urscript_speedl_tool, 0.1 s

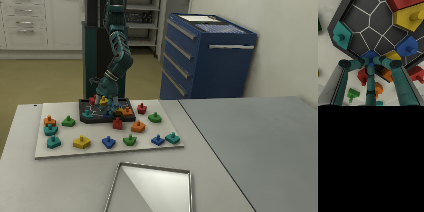R -163 636 1132, 3 100 2, 89 -3 46, 12, tips 0 -15 151, 13 7 152, -12 7 152. Base. Camera 691, 5 46 89, 99 -10 0

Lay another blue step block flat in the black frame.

speedl(in_tool([-0.001, -0.002, -0.038, 0.19, 0.02, 0.00]), a=5)
rq_move(234)
set_thumb([0.000, 0.000, 0.000])
set_index([0.011, -0.003, -0.010])
set_middle([0.000, 0.000, 0.000])
set_base([0.000, 0.000, 0.00])
